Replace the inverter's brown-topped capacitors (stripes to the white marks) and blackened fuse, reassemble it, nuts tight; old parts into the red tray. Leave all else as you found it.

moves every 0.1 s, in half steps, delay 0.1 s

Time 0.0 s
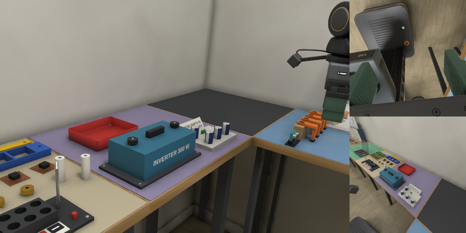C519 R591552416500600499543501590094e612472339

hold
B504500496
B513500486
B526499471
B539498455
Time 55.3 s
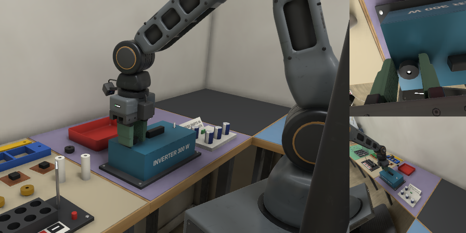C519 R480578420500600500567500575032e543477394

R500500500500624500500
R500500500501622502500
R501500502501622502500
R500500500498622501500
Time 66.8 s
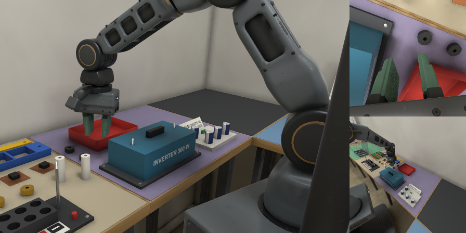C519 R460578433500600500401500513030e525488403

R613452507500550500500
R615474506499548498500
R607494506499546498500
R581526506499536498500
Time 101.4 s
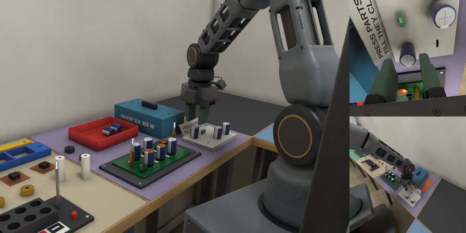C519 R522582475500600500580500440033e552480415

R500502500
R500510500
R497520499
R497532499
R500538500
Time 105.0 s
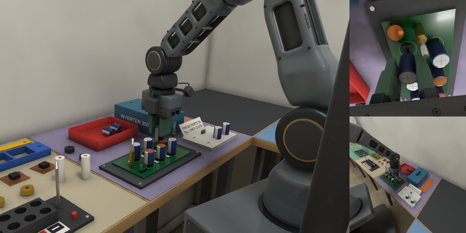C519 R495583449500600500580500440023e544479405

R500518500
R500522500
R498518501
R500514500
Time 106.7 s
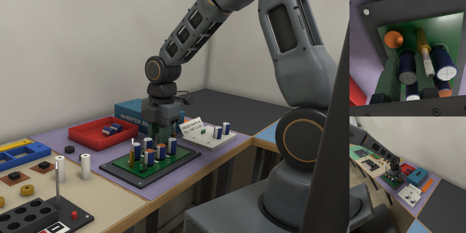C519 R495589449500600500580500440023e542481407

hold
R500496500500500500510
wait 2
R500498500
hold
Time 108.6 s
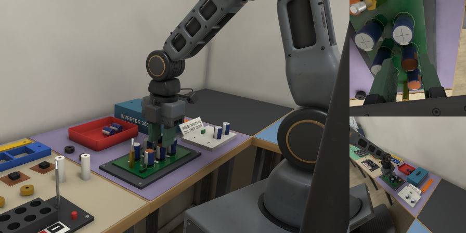C519 R497585433500600500580500440033e549476397

R502514499
hold
hold
R500500500500500500466
hold
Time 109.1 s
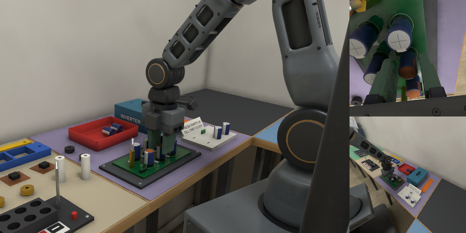C519 R498588433500600500580500440033e546477399

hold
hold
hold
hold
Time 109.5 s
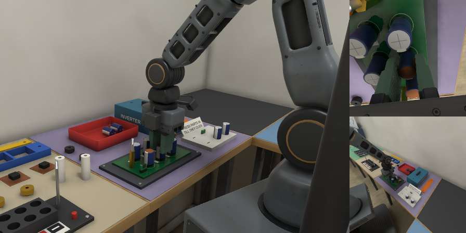C519 R497588433500600500580500440023e546477399

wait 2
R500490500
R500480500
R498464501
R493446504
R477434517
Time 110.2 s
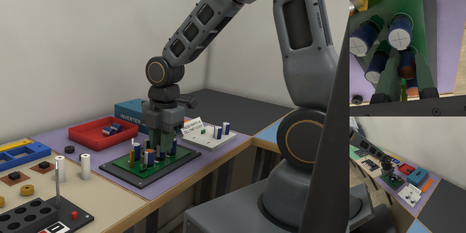C519 R497585433501600500580499440023e548476398

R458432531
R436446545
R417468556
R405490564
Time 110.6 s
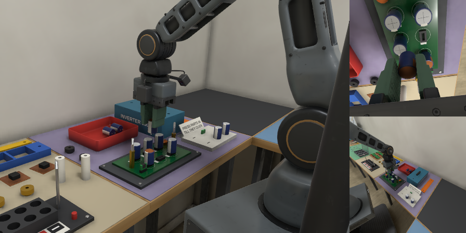C519 R489572439500600500580500440024e548476398

R404502565501498502500
R405510564
R405514564
R416522557
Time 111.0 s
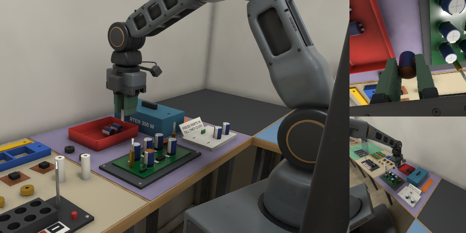C519 R469571452500600500581500441023e532485408

R433528547
R459530528
R479528515
hold
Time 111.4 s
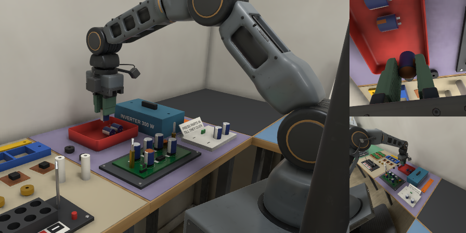C519 R455576461500600500581500441023e521497416

R498506501
hold
hold
R504512502
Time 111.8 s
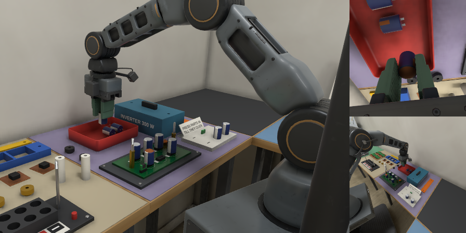C519 R454578462500600500581500441023e520499417

R506528506
R507546507
R505552504
R501544502
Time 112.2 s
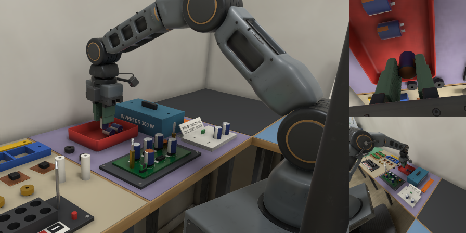C519 R455584463500600500581500441023e519500418

R500530500500498500510
R500512500
hold
hold
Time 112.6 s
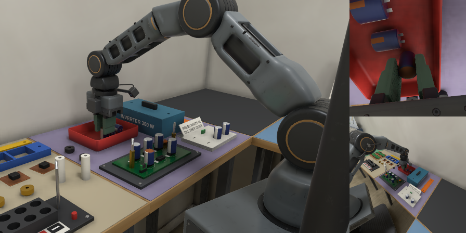C519 R455591463500600500581500442026e517502419

R500500500
hold
hold
hold
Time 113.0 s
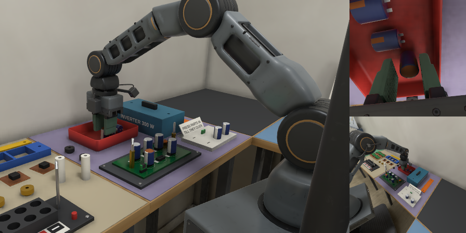C519 R455591463500600500581500442033e517502419

R500480500
R503460501
R518442503
R542440507
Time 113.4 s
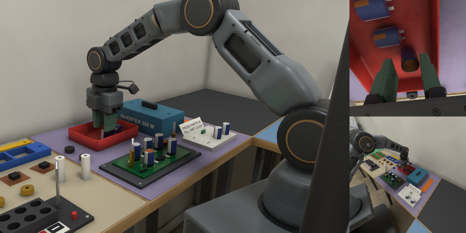C519 R455588463500600500581500442033e518501418

R577460513
R608484518499502498500
R624498521
R626502520
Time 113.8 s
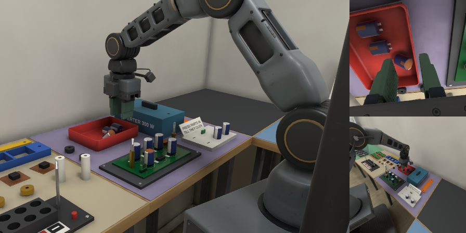C519 R470578466500600500581500441033e529491416

R626504520
R627504522
R627504522
R627504522500502500500
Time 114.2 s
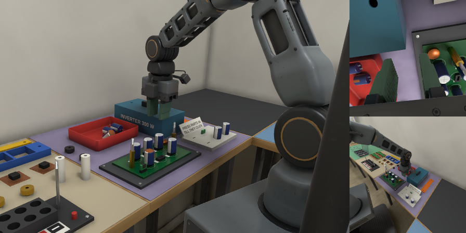C519 R496579470500600500581500441033e542483415

R627504522
R627504522
R619504520
R605506517
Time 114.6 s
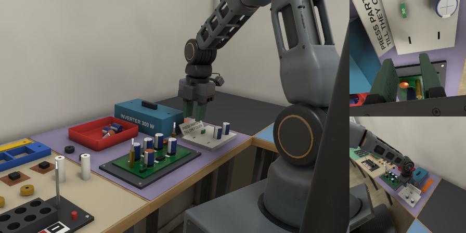C519 R523579475499600500580501440033e554479413

R572512514
R540516508
R517512504
hold
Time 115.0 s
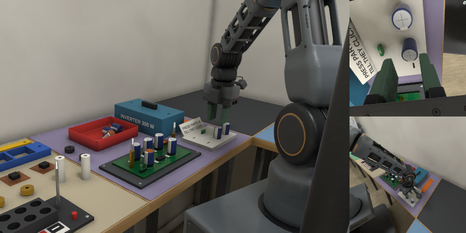C519 R539582478499600500580501440033e559479414

hold
hold
hold
R500510500
R501522502499500498500
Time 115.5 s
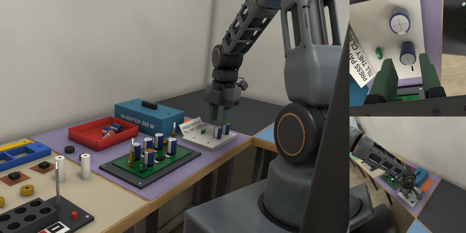C519 R539582478500600500580500440033e559479414

R501534502
R500538500
R500532500
R500520500
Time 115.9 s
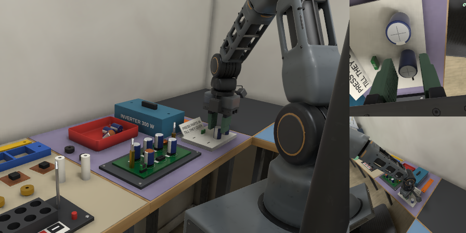C519 R540589478500600499580499440033e558481418

hold
R500502500
hold
R500500500500500500467
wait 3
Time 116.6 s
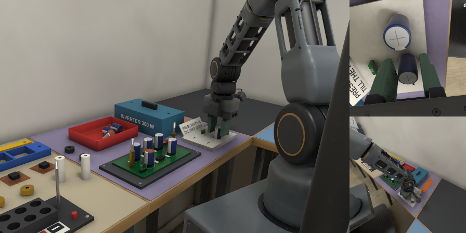C519 R540591478500600500580499440033e557482420

hold
hold
hold
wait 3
R500484500
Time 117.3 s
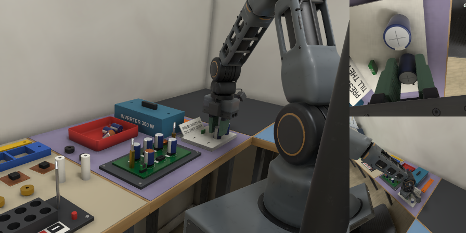C519 R540591478500600500580499440023e557482420

R496466498
R481442481
R464430461
R447438441
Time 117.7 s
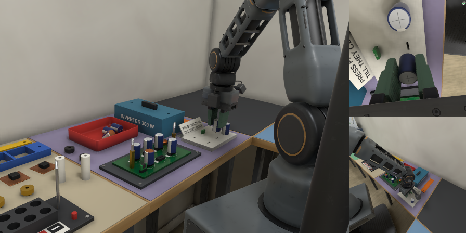C519 R537582475500600500580500440023e558479415

R432458429
R421476419
R419484416
R419490416
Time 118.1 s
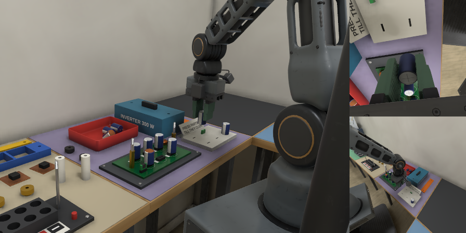C519 R523574460501600500580499440023e558475402

R419494416
R419502416
R423512418499502503500
R433530431
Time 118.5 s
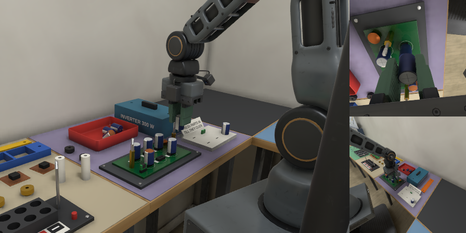C519 R506573443501600500580499440023e557474395

R448546447
R470546471
R488534489
R498518497
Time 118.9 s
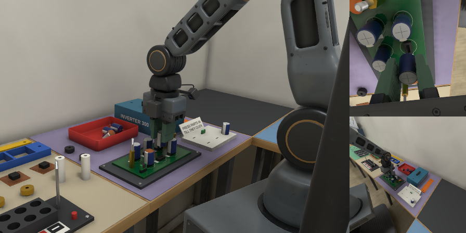C519 R498581433500600500580500440023e551475396

hold
hold
hold
R500510500
R501520502
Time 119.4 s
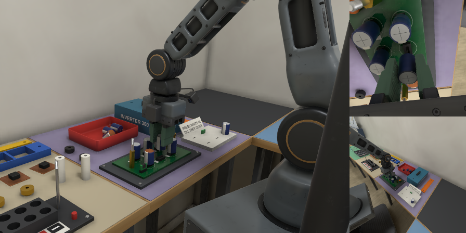C519 R497583433500600500580500440023e549476397

R501522502
R500518500
R500514500
R502514499
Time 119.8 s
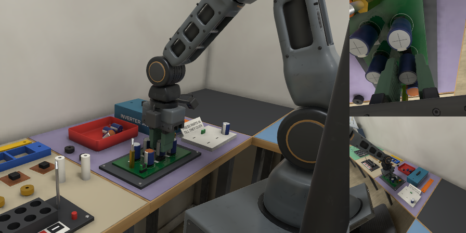C519 R498587433500600500580500440023e547477399

R500518500
R500522500
R500524500
R500526500
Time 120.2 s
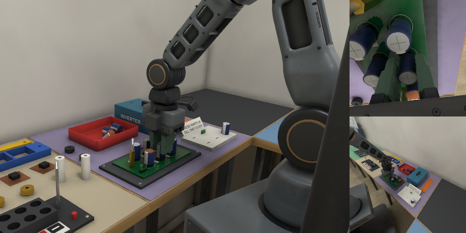C519 R498588433500600500580500440023e546477399

R500522500
hold
R500514500
R500506500
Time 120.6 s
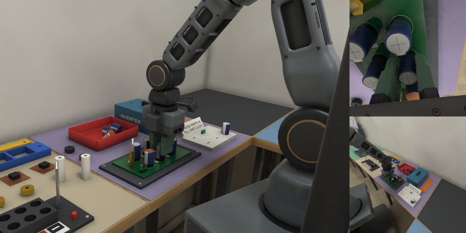C519 R498589433500600500580500440023e545477400

R500500500
R500494500
hold
hold
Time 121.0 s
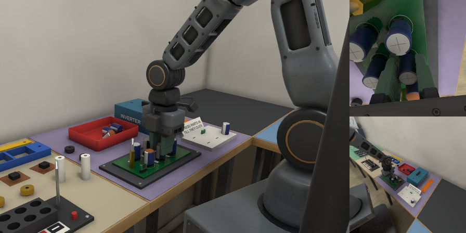C519 R498589433500600500580500440023e546477399

R500496500500500500510
hold
hold
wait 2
R500502500
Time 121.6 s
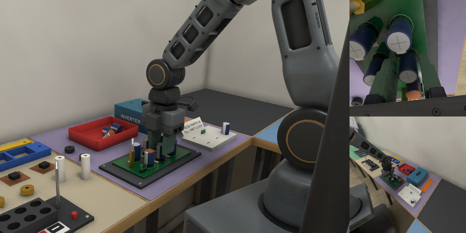C519 R498588433500600500580500440033e546477399

hold
hold
hold
R500482500
R498462497
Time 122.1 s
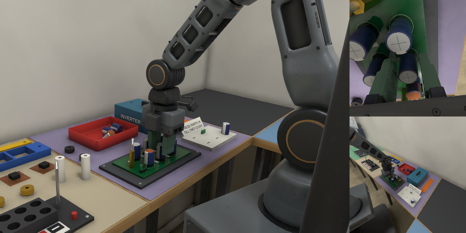C519 R498588433500600500580500440033e546477399

R489454483
R476462470
R467498459
R466532457
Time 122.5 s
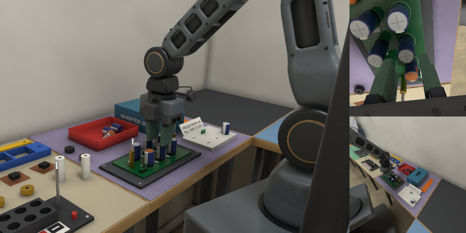C519 R496581431500600500580500440033e550475395

R479542473
R492532491
R499516498
R500506500
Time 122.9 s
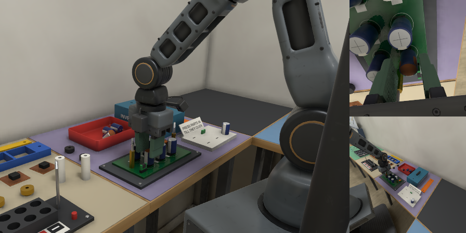C519 R491586424500600500580500440033e544477396

hold
R501500502500500500466
R500500500
hold
hold
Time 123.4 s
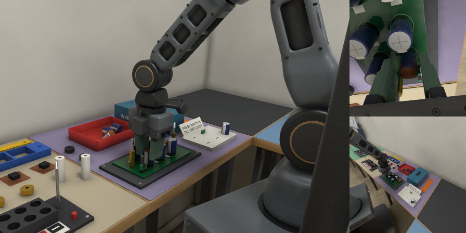C519 R491588424500600500580500440033e544477396

hold
hold
hold
hold
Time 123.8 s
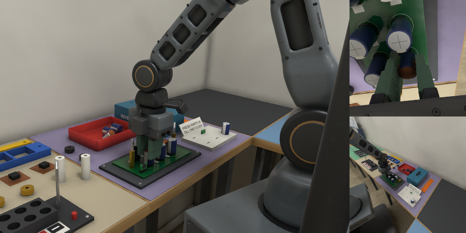C519 R491588424500600500580500440023e544477396

R500490500
R500478500
R498462501
R494448506
R478440518
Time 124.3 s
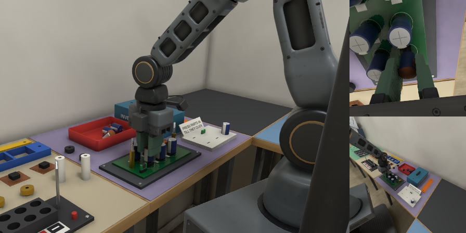C519 R490584424500600500580500440023e546476395

R459432533500498500500
R438442548
R419464560
R409484569
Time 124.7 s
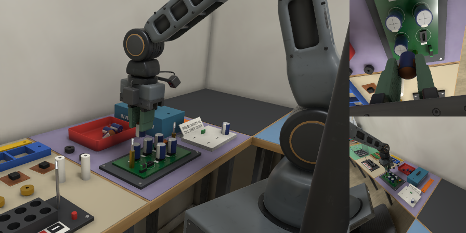C519 R482571430500600500580500440023e546476396

R407498570
R409508569
R410514568500498500500
R422528560
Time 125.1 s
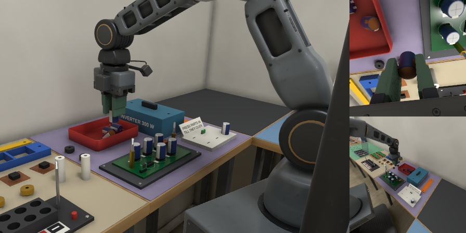C519 R463570444500600499580499440023e530485406

R438540548
R461538529
R481532512
R497518502
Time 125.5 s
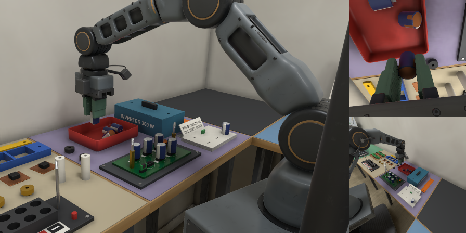C519 R449576454501600499581499441023e518498414

hold
hold
hold
R502512503
R504528507
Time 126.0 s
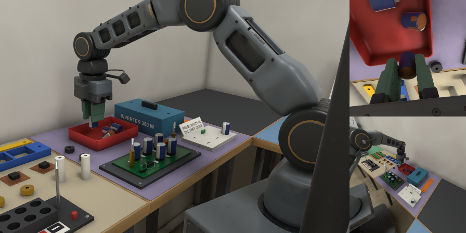C519 R449579455500600499581499441023e517499414

R504546507
R502554503501500502500
R501546502
R500526500500500500510
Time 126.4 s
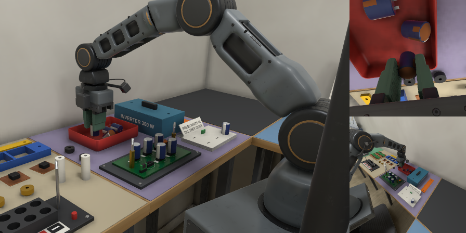C519 R450587456500600500581500441023e516502416

R500512500
R500504500
hold
hold
